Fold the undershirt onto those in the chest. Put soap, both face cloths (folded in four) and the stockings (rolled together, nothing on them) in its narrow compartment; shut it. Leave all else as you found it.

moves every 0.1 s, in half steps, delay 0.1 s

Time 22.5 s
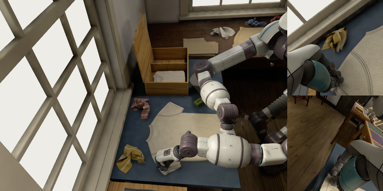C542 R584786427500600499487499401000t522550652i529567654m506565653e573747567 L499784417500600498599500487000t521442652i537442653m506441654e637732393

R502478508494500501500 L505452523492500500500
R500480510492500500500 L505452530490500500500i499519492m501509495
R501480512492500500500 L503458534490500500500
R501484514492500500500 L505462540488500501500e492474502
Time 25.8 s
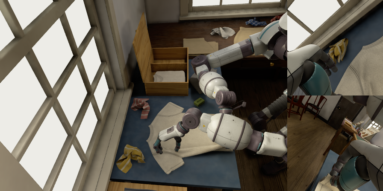C542 R585776439497598478488478403000t522550652i529567654m507565653e573751587 L504768431497599487600503498062t520484653i531401655m506401654e637724391

L502532465513496503500
R500500500 L503534469511496504500
L504536472511496502500
L504540481508496500500
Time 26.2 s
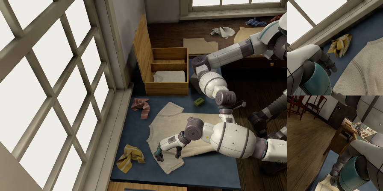C542 R585776439497598478488478403000t522550652i529567654m507565653e573751587 L504774424496600495600504502061t521483653i530401655m506401654e641729388

L501544485506498501500
L501542494
L502538498
R500500500498500500500 L500528500e504504499
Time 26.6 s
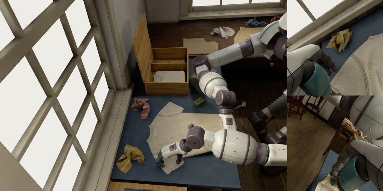C542 R585776439497598478488478403000t522550652i529567654m507565653e573751587 L505783421496600500600504504061t521483653i530401655m506401654e643733388

L500522500e500502500
L500512500
hold
hold
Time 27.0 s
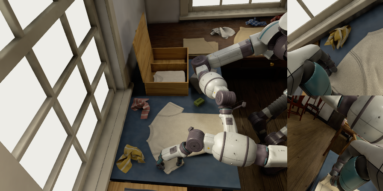C542 R585776439497597477488477403000t522550652i529567654m507565653e573752588 L505787421496600500600504504061t521483653i530401655m506401654e643734388

hold
hold
L500502500
L500506500
hold
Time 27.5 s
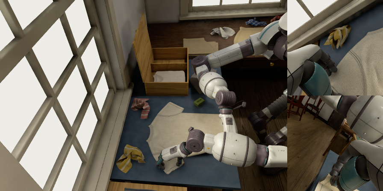C542 R585776439497597477488477403000t522550652i529567654m507565653e573752588 L505788421496600500600504504061t521482653i530401655m506401654e643734388

hold
Lt501497500i500504500m500504500
Lt501493500i500507500m500507500
Lt500490500i500510500m500510500
Lt500488500i500511500m500511500
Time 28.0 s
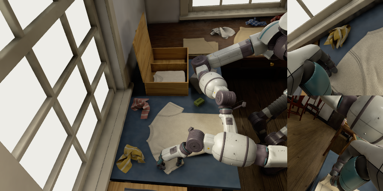C542 R585776439497597477488477403000t522550652i529567654m507565653e573752588 L505788421496600500600504504053t521479653i530406655m506406655e643734388

Lt500489500i500511500m500511500
Lt500490500i500506500m500505500
Lt500496500i500505500m500505500
Lt500495500
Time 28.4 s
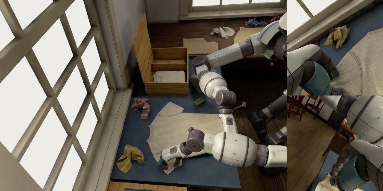C542 R585776439497597477488477403000t522550652i529567654m507565653e573752588 L505788421496600500600504504031t521468654i530417655m506417655e643734388

Lt501492498i500507498m500504499
Lt502483496i500512497m500506498
Lt502484496i500512497m500506498
Lt501493498i500505499m500503499
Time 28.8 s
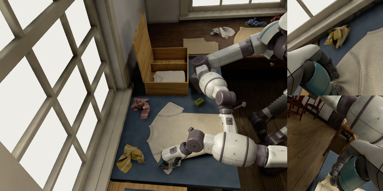C542 R585776439497597477488477403000t522550652i529567654m507565653e573752588 L505788421496600500600504504008t523454651i530429652m506424653e643735388

Lt500501501i500500501
Lt499505502i500497502m500500501
Lt499506501
Lt499504501m500501501
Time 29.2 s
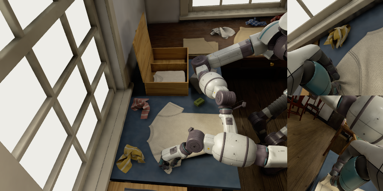C542 R585776439497597477488477403000t522550652i529567654m507565653e573752588 L505788421496600500600504504009t522455652i530428654m506424653e643735388

L500502500
Lt500502501
Li500499500
Lt500502501
Lt500502501
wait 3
Lt500497499i500503499m500502500
L500504500500500502500t501488497i500509498m500505499
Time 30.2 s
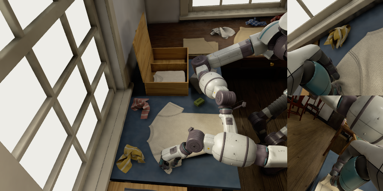C542 R585776439497597477488477403000t522550652i529567654m507565653e573752588 L505788421496600500600504504012t522458653i530427654m506425654e643735388

Lt502480493i500514495m500507497
Lt502479492i500513495m500507497
Li500512495m501506498
hold
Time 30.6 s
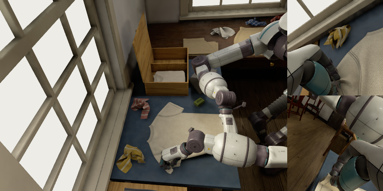C542 R585776439497597477488477403000t522550652i529567654m507565653e573752588 L505788421495600500600505504000t522451651i530432653m506431652e644735388

L500502500
Lt501482493i499513495
Lm500504498
Li499514495
hold
Lm500504499
Lt502482493m500505499
hold
Lt502481493i498514495m500505498
hold
Li499515494
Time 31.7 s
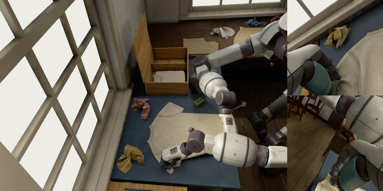C542 R585776439497597477488477403000t522550652i529567654m507565653e573752588 L505788421495600500600505504000t522451651i530432654m506433653e644735388

Lt502480493m500505498
Lt502480492i500516494
hold
Lt502480492
Lt502479492m501506498
L498500500
L498494500498500500500
L498482502i498516493m500506497
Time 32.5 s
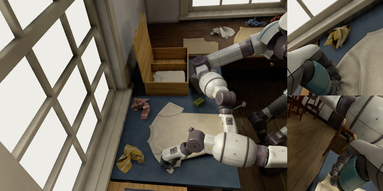C542 R585776439497597477488477403000t522550652i529567654m507565653e573752588 L505788421495600500600505504000t522451652i531433654m506434653e644735388

L499470504496502499500t502478491
L498460509493504497500i498517493
L496454517491506496500
L495452524491506496500
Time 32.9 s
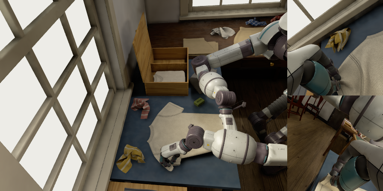C542 R585776439497597478488477403000t522550652i529567654m507565653e573752588 L504781423496600495600504502000t522451652i532433654m506434653e642732389

L496452530489506494500
L497456533487506495500e474466514
L497458542487508497500
L500462545487508497500
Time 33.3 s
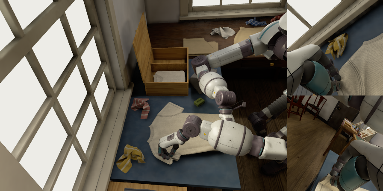C542 R585776439497597478488477403000t522550652i529567654m507565653e573752588 L504773428499599488600501497000t522451652i532433654m506435653e638727390

L501470549485508497500
L499474551485508499500
L500476553488508501500
L503480552490506500500e481482515
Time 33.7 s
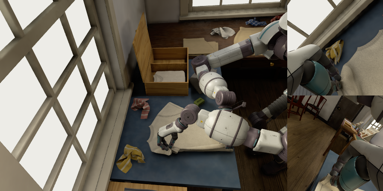C542 R585776439497597478488477403000t522550652i529567654m507565653e573752588 L504767438498598479600500492000t522451652i532433654m506435653e634723394

L504484554490506500500
L503488551490506500500
L502492538
L501496524496502501500
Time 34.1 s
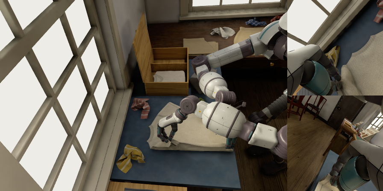C542 R585776439497597478488477403000t522550652i529567654m507565653e573752588 L505763448497596472599500488000t522451652i532433654m506435653e630720397

L500500510
hold
L500500500
hold
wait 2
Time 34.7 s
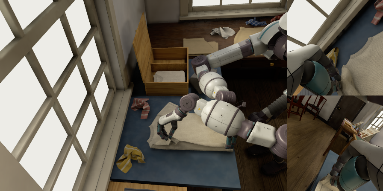C542 R585776439497597477488477403000t522550652i529567654m507565653e573752588 L505763450496596471599500487000t522451652i532433654m506435653e628720398

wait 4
R501500504 L500500508496500501500
R502500508498500500500 L502500518490500502500
R503500514 L503502534482500502500
R504502520496500499500 L503502542478500503500
R503502522494500499500 L502502547476500503500e468482532
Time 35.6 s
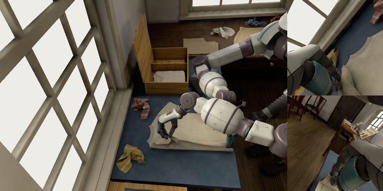C542 R586776440497597477488477404000t522550652i529567654m507565653e573752589 L505763453495594465599500487000t522451652i532433654m506435653e627720400

R503504522 L504502544476500501500
R504504520496500501500 L504502546476500501500
R504504520496500501500 L504504544478500501500
R504506518494500501500 L504506544476500503500
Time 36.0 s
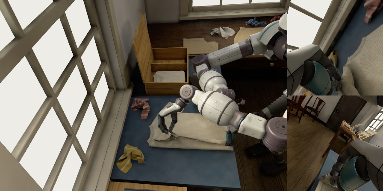C542 R586776444497596474488473404000t522550652i529567654m507565653e575755595 L506763461494587450599500487000t522451652i532433654m506435653e621717406

R502508518 L504508544476500503500
R504512518496500499500 L506516544476500503500
R503512516496500499500 L505522542476500501500
R503512516496500501500 L505532542476500501500e473502543
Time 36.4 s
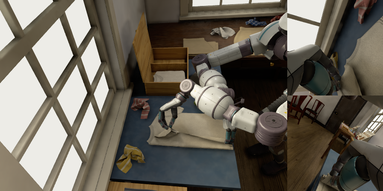C542 R587778448496595470488470405000t522550652i529567654m507565653e576757600 L507765469492577437599500487000t522451652i532433654m506435653e615717414

R501514514496500501500 L505540542476500503500e470504548
R503514514496500501500 L505546542478500503500
R503516512496500499500 L505550542478500503500
R502512510 L502546536482500502500
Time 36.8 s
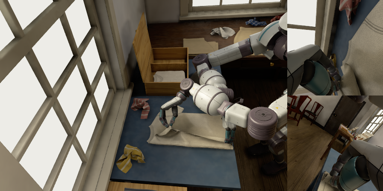C542 R588781450496595468488468406000t522550652i529567654m507565653e578760604 L508772477490566426599500487000t521451652i532433654m506435653e609718423

R502514508 L502542528488500501500e480500539
R501510506 L502532518492500500500e486484528
R501508504 L502520510494500501500e490480519
L501512506e496492509
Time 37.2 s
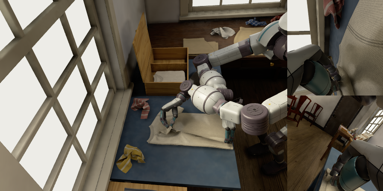C542 R588783452496594466488466407000t522550652i529567654m507565653e580762607 L508780482490558419599500487000t521451652i532433654m506435653e605719431

L500504502
hold
hold
R500500500498500500500
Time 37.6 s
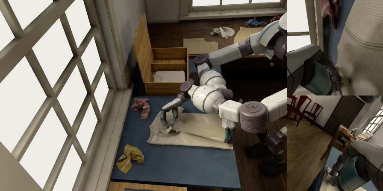C542 R588784452496594467488466407000t522550652i529567654m507565653e580762607 L509781483490557419599500487000t521451652i532433654m506435653e604718433

hold
hold
R502498498t502518493i500486494m500496498 Lt502482493i497513494m500503498
R501498496t501504498i500498498m499505500 Lt501497498i498499498m500493500
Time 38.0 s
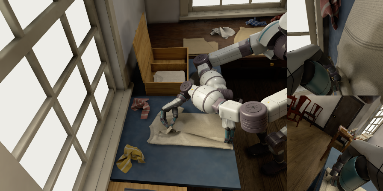C542 R588784452496594466488466407000t522550652i529567654m507565653e580762607 L509781483489557419599500487000t521451652i532433654m506435653e604718433

Rt500488501i500511500m499513501 L500500502t500515501i499485500m500483501e498490502
R499498496t500482501i500515500m500517501 Lt501522502i500481501m500485501e497484505
Rt500480502i500516501m500515501 L499500504t501524502i500479501m500484501
R500498498t500490501i500509501m500508501 Lt500513501i500489501
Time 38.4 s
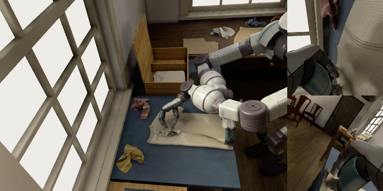C542 R588783451496594466488465407025t522535653i530581654m506581654e580762606 L509781484489557419599500487032t521469653i530415655m506418654e604716434

R500498498i500503500 L500502502t500504500i500497500e498488502
R499498496i500499500 L500500502e497480505
R499498496t500501500i500499500 Lt500499500e497484505
R500498498 L501500504
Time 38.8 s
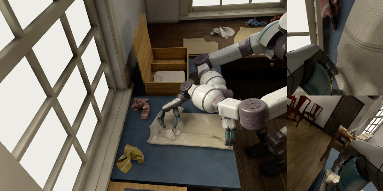C542 R588783451496594466488466407031t522532653i530583655m506584655e580762606 L509781484489557419599500487041t521473653i530412655m506412654e603714434

hold
hold
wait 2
Le498490502
Le497474505
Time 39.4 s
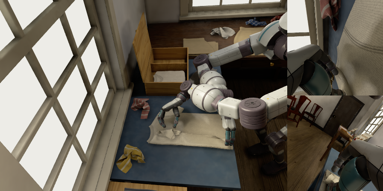C542 R588783451496594466488466407030t522533653i530583655m506584655e580762606 L509781484490557419599500487041t521473653i530412655m506412654e603713435

Le494460511
Li500499500m500499500e495456513
R500494502502500500500t500496500i500504500m500503500 L499492506504500499500t500504500i500496500m500496500
R501490504504500501500t500493500i500507500m500507500 L503488514506500499500t500507500i500492500m500492500
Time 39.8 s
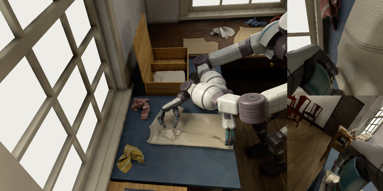C542 R588783451496594466488466407030t522533653i530583655m506584655e580762606 L509781484489557419599500487041t521473653i530411655m506412654e602707437

R499480506508500500500 L504478526512500497500t500507500e500488500
R500474508510500500500e482464494 L506470536514500499500t500505500e498482500
R502468516512500497500e481458496 L505466542520500498500e500472502
R503466522512500497500e482456500 L506470544522500497500e501460504
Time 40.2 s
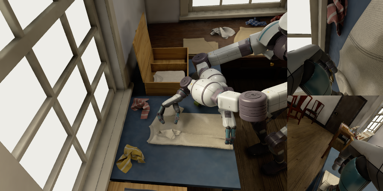C542 R588778453496596472488472405043t522526653i530590655m506591655e576756605 L510776491490565425599500487056t521480653i530404655m506404654e602702437

R504470528514500497500 L506472544524500497500e504464499
R503474530514500499500 L508476543526502498500e503470497
R503478532512500499500 L506478538526502498500e506480490
R503482534512500499500 L506480536526502498500e507490486
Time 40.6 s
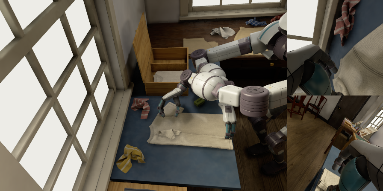C542 R589773459497598480487479403044t522526653i530590655m506591655e574750605 L511772499491576435599500486056t521480653i530404655m506404654e603697438

R504482536512500497500 L506480536526502496500e507500484
R504486538512500497500 L505484534526502496500e507504484
R502486538510500498500 L505486530526502498500
R502488538508500498500 L504484528526504498500
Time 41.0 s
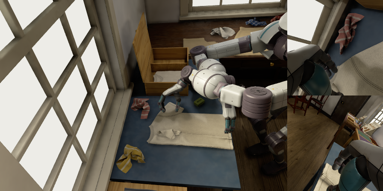C542 R590769467498599487487487402044t522526653i530590655m506591655e573742610 L512768508492587451599501485056t521480653i530404655m506404654e604696434

R505494540508500498500 L506492527524504497500
R503492540508500498500 L503490522524504499500
R505494540 L502492520524504499500
R505496540506500499500 L502494516526506498500
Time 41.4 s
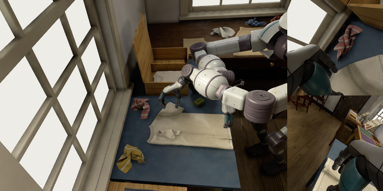C542 R591768475499600492487492401044t522526653i530590655m506591655e574741614 L513767513492593465598502483056t521480653i530404655m506404654e606698431

R504496536 L503496514524506497500
R501496533504500501500 L502496510520504498500
R501498524 L502498508514504499500
R502500518502498500500 L501500504512504499500e507502486
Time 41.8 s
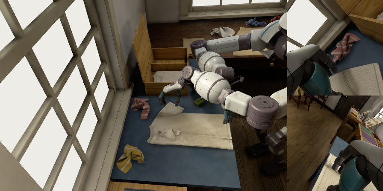C542 R591767482499600494487494401044t522526653i530590655m506591655e575739621 L514766516493598480598503480056t521480653i530404655m506404654e608702425

R502500510
R501500504
hold
hold
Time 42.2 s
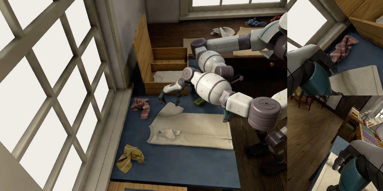C542 R592767484499600495487495401044t522526653i530590655m506591655e576739623 L514766517493598484598504478056t521480653i530404655m506404654e609703423

R501500504t500502500i500499500m500499500 L501500504502504500500t500496500i500503500m500502500
R502500508i500498500m500498500 L499500506504510499500t500494500i500506500m500505500
R501500512 L500500510503518497500
R501500514 L503500512503524497500t500499500i500501500m500499500
R502502518 L503500514505528497500t500495499i500503499m500501500
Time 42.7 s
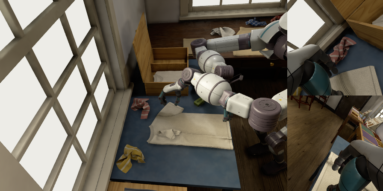C542 R592767485499600495487495401040t522528653i530589655m506589655e576739624 L514766518493599486596503472047t521475653i530409655m506408654e609704422

R504502520 L502502516508532498500t500499500i500501500
R504504520 L502502516507532496500t500498500i500503500m500502500
R504504520 L502504518507534496500t500495500i500505500m500503500
R503504522 L502504516507534496500t500501500i500499500m500501500
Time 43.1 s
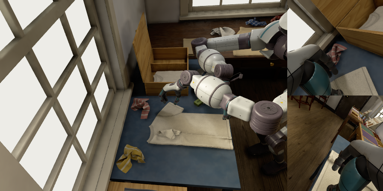C542 R593768489499600495487494401040t522528653i530588655m506589655e578739628 L515766521492599491588503452044t521473653i530410655m506408654e611706420

R503504522 L502504516507534494500i500498500e502512498
R502506520e507494521 L502504516505532495500
R502508520 L502506516503532495500
R502508520 L502508516503532495500
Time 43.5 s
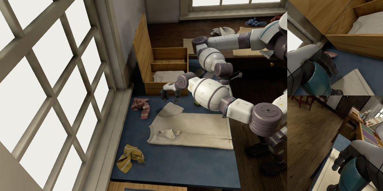C542 R593769493499600495487495401040t522528653i530588655m506589655e579739633 L515767525494600497575502433044t521474653i530410655m506410654e611709420

R502508518 L502508516503534495500
R502508518 L501508514503534495500
R502510518 L503508514503534497500
R504510518 L501508514503532497500
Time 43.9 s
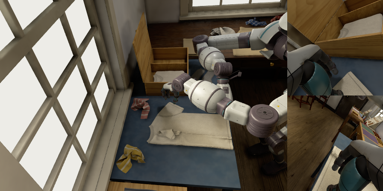C542 R594770497499600495487495401040t522528653i530588655m506589655e581739637 L516769528496600500557502418044t521474653i530410655m506410654e609715423

R503512516 L502508516501532496500e488520527
R502512516 L501510514499534496500e485516532
R502514516 L501508514500534498500e483516534
R503516514 L503512514502534498500e485520534
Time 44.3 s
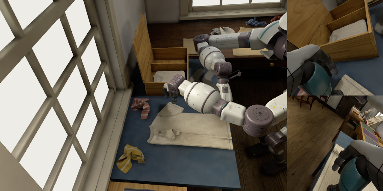C542 R594773500499600495487495401040t522528653i530588655m506589655e584740642 L516770531499600501534502406044t521474653i530410655m506410654e606720430

R502518510 L503512512500532498500
R500520508 L503514512500534498500
R500520508 L501516512500534500500
R500520508 L501522514500534500500
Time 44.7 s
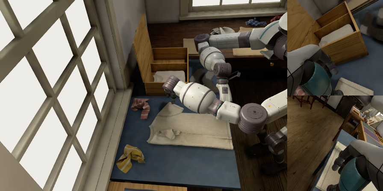C542 R595776502499600495487495401040t522528653i530588655m506589655e586741643 L517772533500600502514502401044t521474653i530410655m506410654e604723435

R501520506 L503526512500532500500
R503520505 L503532512498532500500
R501520504 L502534510498532500500
R500518502498500500500 L502534510498530498500e488508546
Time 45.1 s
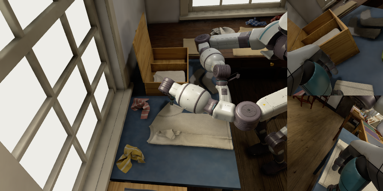C542 R595780503499600495487495401040t522528653i530588655m506589655e587743645 L517777536500600502490502400044t521474653i530410655m506410654e601727444

R500516502 L502528508500524498500e490504537
R500512502 L501522504500518500500
R500508500 L500514502500512500500
L500508500
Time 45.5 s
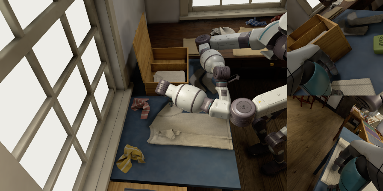C542 R595783504499600494487494401040t522528653i530588655m506589655e589745646 L518783538501600502473502404044t521474653i530410655m506410654e599729451

L500502502498502500500
hold
hold
hold
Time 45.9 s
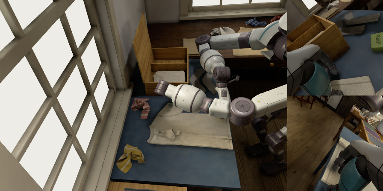C542 R595784504499600494487494401040t522528653i530588655m506589655e589745646 L518784538500600501470501405044t521474653i530410655m506410654e599729453

R500504502 L500506500
R500508502 L500510502
R500512502 L503514503
R500512502 L503514503
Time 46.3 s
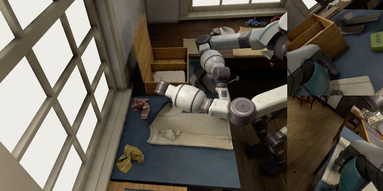C542 R595785504499600494487494401040t522528653i530588655m506589655e589745647 L518785538500600501470501405044t521474653i530410655m506410654e599730453

R502512502 L503514503
R502510502 L500512502
L500506502
hold
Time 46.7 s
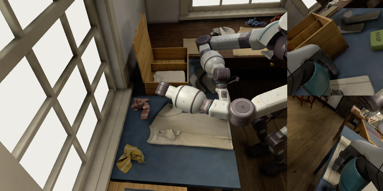C542 R595786504499600494487494401040t521528653i530588655m506589655e589746647 L518788538500600501470501405044t521474653i530410655m506410654e599731453

Rt500499500
hold
hold
L500504500
L500506500
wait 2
R500506498t500502501i500496500m500496500 L500506498t500497500i500504500m500503500
R499506496t500504501i500494500m500494500 L497506497t500495500i500505500m500505500
R499506494i500494500 L497506495i500505500
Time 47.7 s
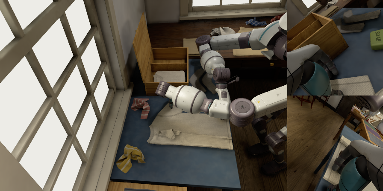C542 R595786504499600494487494401039t521528653i530588655m506588655e589746647 L518788538500600501470501405044t521474653i530410655m506410654e599732453

R498508492t501507500i500494500m500494500 L497506495i500505500m500505500
R498508492t501509499i500494500m500494500e498498498 L498506492t500496500i500505500m500505500
R498508492i500494500m500494500 L498508492i500505500
R498510490496502501500t500508499i500494499m500494499 L497508495t500497500i500505500m500505500
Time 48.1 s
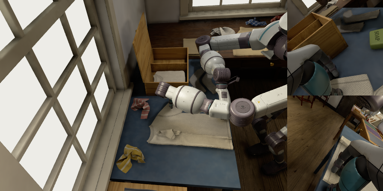C542 R595786503499600495487495401029t521530654i530580655m506580655e588746645 L518788537500600501470501405033t521470653i530417655m506416654e599732453

R498508490t500507500i500494500m500494500 L497508495t501497500i500505500m500505500
R498510492i500494500m500494500 L497508495i500505500
R498510492t500507499m500495500 L496508493t500497501i500505500m500505500
R498510490t500509499i500494500m500494500 L499508494t500498501i500505500m500505500
